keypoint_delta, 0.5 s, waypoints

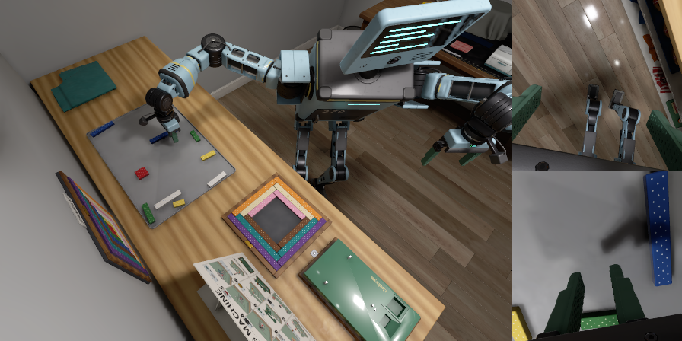R -329 888 725, 1 100 -1, -63 1 77, 28. L 595 652 456, 0 100 0, -100 0 -2, 110. Base. Camera 948, 2 85 53, 100 -3 0

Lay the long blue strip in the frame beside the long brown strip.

R437517550500500500501500501 L500500500 B500500500
